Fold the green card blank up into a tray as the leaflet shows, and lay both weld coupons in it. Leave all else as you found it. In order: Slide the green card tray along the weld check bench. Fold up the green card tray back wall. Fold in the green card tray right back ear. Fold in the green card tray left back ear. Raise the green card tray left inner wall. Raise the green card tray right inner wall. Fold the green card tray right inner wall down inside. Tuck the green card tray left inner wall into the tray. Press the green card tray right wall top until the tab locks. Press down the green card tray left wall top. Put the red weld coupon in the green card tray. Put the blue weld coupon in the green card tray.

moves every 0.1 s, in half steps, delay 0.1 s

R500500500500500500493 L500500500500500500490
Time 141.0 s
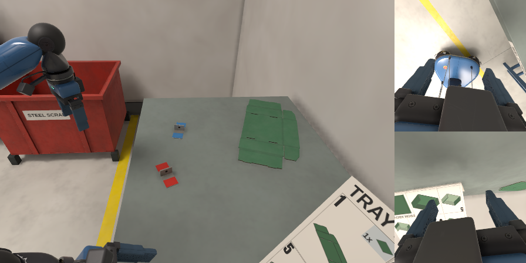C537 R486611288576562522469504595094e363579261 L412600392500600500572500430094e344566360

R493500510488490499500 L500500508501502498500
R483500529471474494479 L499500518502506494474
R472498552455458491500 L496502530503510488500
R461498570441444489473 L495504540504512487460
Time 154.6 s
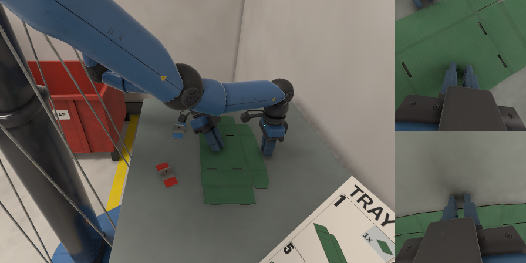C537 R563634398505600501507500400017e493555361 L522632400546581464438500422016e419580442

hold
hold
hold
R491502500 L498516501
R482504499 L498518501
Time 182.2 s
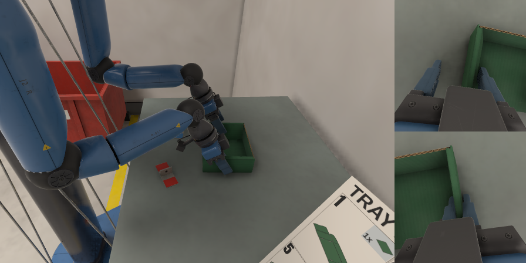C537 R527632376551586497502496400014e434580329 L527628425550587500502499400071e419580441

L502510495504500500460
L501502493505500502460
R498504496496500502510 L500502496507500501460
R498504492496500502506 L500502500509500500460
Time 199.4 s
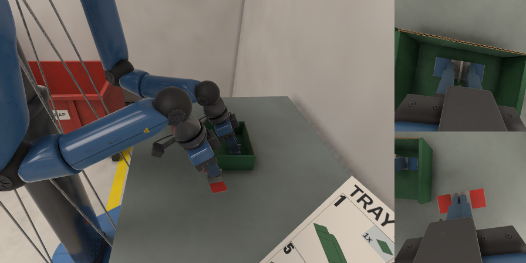C537 R514610352542590511525500403003e415577325 L537631401547588501502500400024e437580435

L489440501
L486420502
R500498509 L479428507
R502498523499504498500 L473448519500498500509
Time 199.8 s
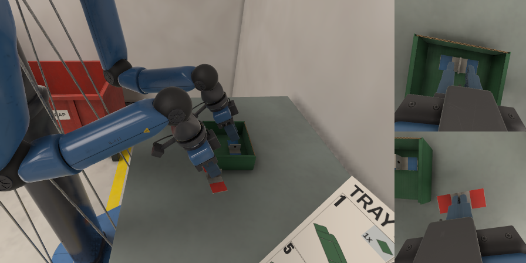C537 R514610353542590511525500403003e415577325 L534617401547588501502500400024e436580435

R508500556500508500500 L466468555
R513500591500512500500 L459482592500496500516
R516500610500514500500 L455490611500494500500
R515498614502514499500 L454492619500494500500
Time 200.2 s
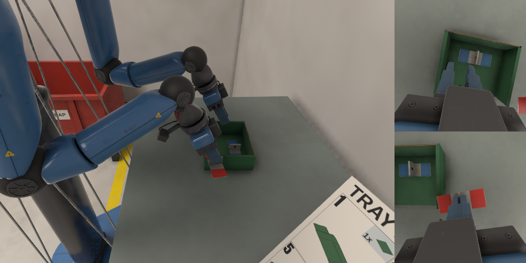C537 R517610367543590507518499402003e423579324 L526610416547588502504500400032e427580440

R514500602503514501500 L457496608
R513504589501512502500 L461500591500496500500
R512506578500510500500 L465500578
R511508572502510499500 L468500570503496501500
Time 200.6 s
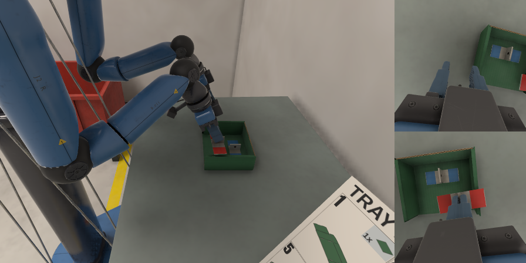C537 R520611390544590502507499400003e438580332 L516610438547588502507499400040e413579440

R509508558 L474500554
R506506541500504500500 L482500537
R503502521 L493500519500498500500
L498500505
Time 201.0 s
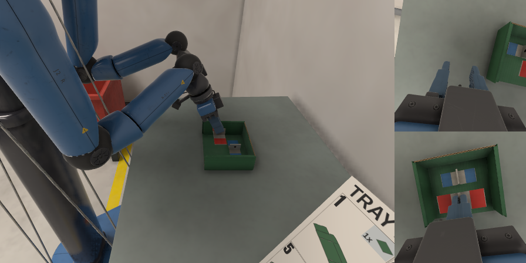C537 R522613401544590500502499400003e445579341 L512610449547588504509500400040e408578436

hold
hold
hold
R497524499501502502500
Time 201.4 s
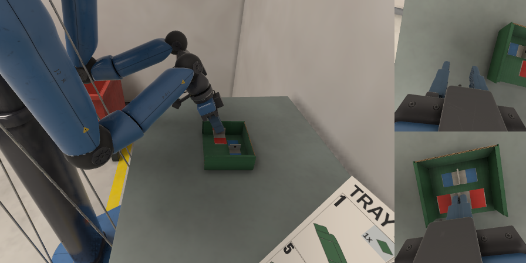C537 R522613401544590501502500400003e446579341 L512610449546588504509500400040e408578436

R497550499
R499564498
R499564498
R497550499
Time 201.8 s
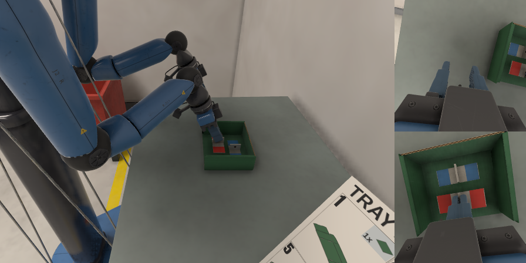C537 R521624401543590500501500400003e445580340 L512610449546588504509500400040e407578436

R498534501502500499521
R500518500
R497510499
hold
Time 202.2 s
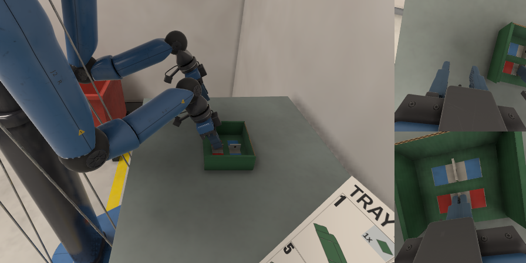C537 R521630401544590501501500400007e444580339 L511610449546588504509500400040e408578436

hold
hold
hold
R500498500
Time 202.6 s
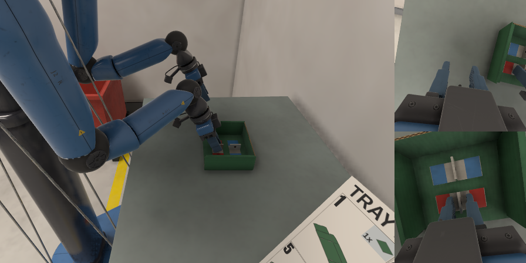C537 R521631401544590501501500400024e444580339 L512610449546589504509500400040e408578436

hold
hold
hold
R497486499
R496468500
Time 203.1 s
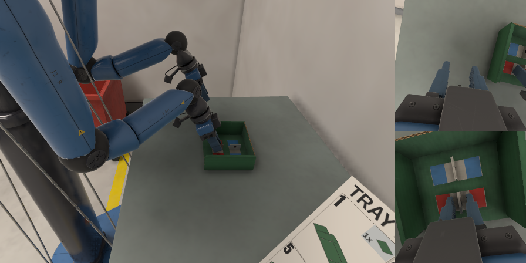C537 R521631401544590501501500400024e444580339 L512610449546588504509500400040e408578436

R489442501
R484420499
R485428492
R485448478500498500509
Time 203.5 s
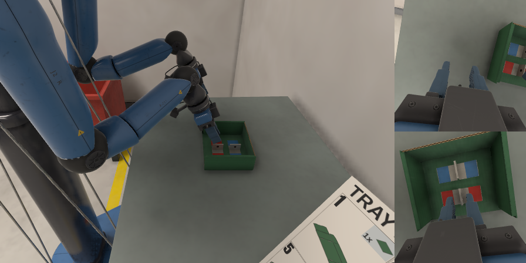C537 R519619401544590501502501400024e443580339 L512610449546588504509500400040e408578436

R487468444499494498500
R490482408499492498515
R491490385499490498500
R491494381499488498500
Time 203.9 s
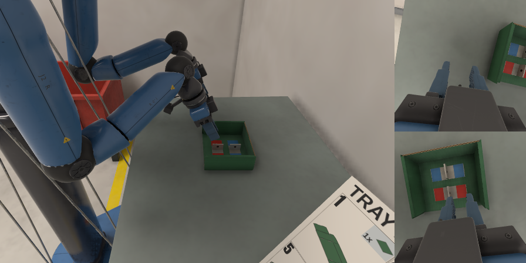C537 R516611389544590503506501400024e437580331 L512610449546589504509500400040e408578436

R491496394499490498500
R492498411498492496500
R492500422498492496500
R494500430499494498500
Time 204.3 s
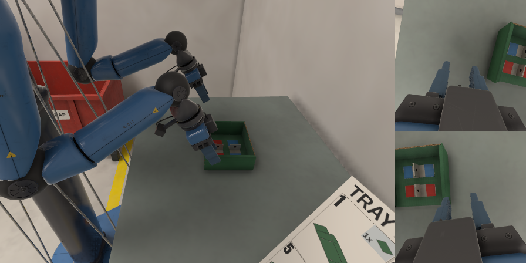C537 R514610365545589507514500401039e421578322 L511610449546588504509500400040e408578436

R496500444499496498500
R498500461499496498500
R498500481
R499500494
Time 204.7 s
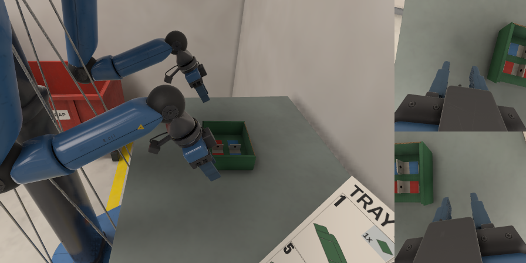C537 R513610353546588509518500402039e412576323 L511610449546588504509500400040e408578436

hold
hold
hold
hold
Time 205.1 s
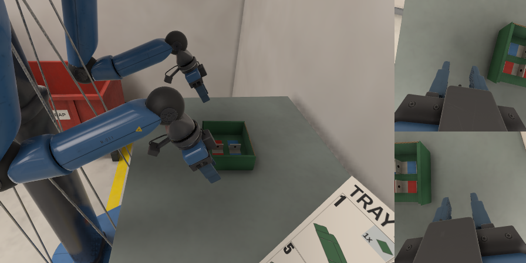C537 R513610352546588509518500402039e412576324 L512610449546588504509500400040e408578436

hold
hold
hold
hold
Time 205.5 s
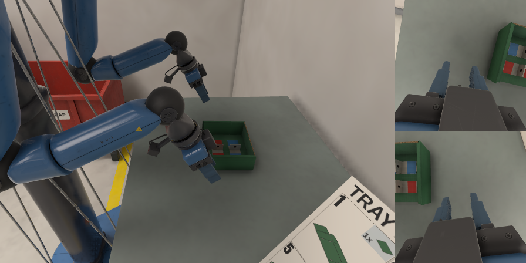C537 R513610352546588509518500402039e412576324 L512610449546588504509500400040e408578436

done
